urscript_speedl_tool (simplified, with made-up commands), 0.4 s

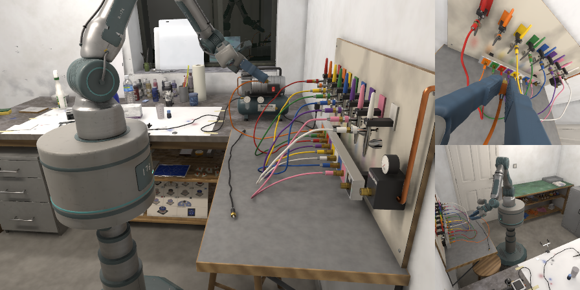R 161 230 1180, 75 51 -42, -27 -34 -90, 12. Base. Camera 1363, -2 38 92, 100 4 0

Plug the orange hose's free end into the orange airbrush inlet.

speedl(in_tool([0.120, -0.072, 0.220, 0.20, 0.09, -0.06]), a=5)
rq_move(231)
set_base([0.000, 0.000, 0.000])
